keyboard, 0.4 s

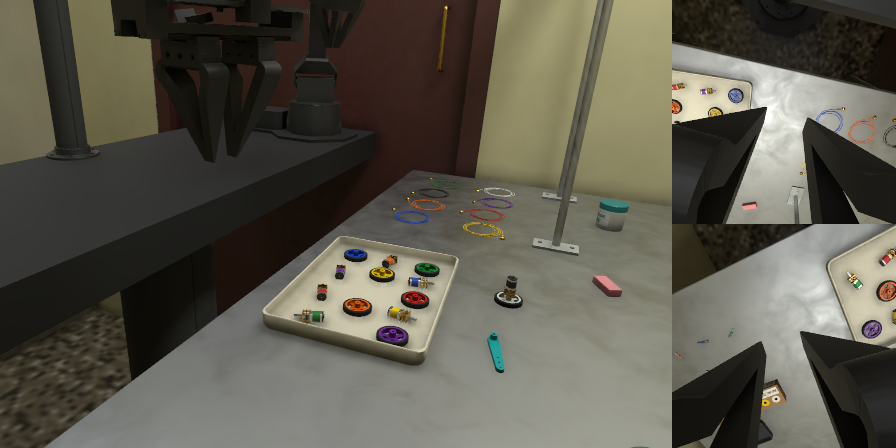R -84 80 379, -1 100 2, 55 -1 84, 23. L -1 -2 766, -3 100 -1, 45 2 89, 24. Camera 296, 1 35 94, 100 -4 0

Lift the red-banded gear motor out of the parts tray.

R> d49 f63 w63 k1 e29 j1 L> d56 f75 w47 i2 j3 x1
